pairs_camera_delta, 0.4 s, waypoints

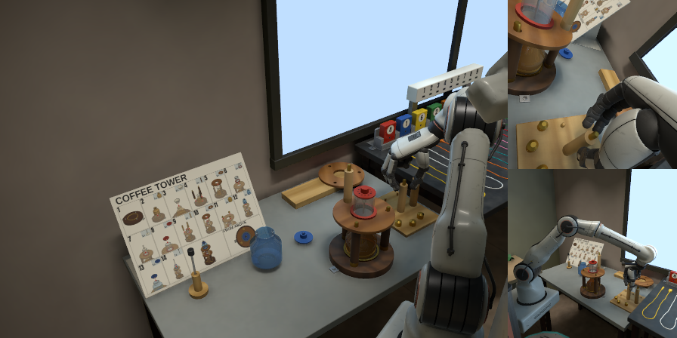R 489 49 1426, 7 86 51, -98 -4 21, 32, tips 21 40 177, 34 93 178, 9 93 178, -14 57 94, -31 55 85. Base. Camera 935, -7 -85 -52

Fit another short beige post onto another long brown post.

position x=+0 y=+0 z=+0 grip=-11 thumb thumb_x=+0 thumb_y=+5 thumb_z=+0 index index_x=+0 index_y=-6 index_z=+0 middle middle_x=+0 middle_y=-6 middle_z=+0 ring ring_x=+0 ring_y=+0 ring_z=-1 little little_x=+0 little_y=+0 little_z=+0
